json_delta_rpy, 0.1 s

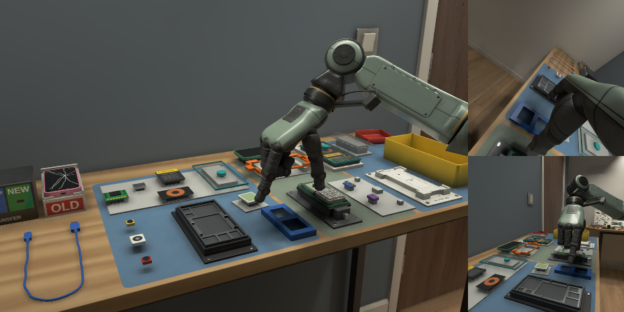R 27 453 76, -1 0 -100, -75 66 0, 78, tips 20 -11 148, 20 119 150, 8 53 90, -13 48 80. Base. Camera -693 214 408, 85 42 -33, 44 -90 -1

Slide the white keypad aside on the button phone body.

{"arm": {"position": {"x": 3.2, "y": -1.1, "z": -0.1}, "rotation": {"roll": -0.3, "pitch": 0.1, "yaw": 0.0}, "grip": 0.56, "thumb": {"thumb_x": 0.1, "thumb_y": 3.7, "thumb_z": 0.3}, "index": {"index_x": 0.1, "index_y": -4.1, "index_z": 0.2}}}
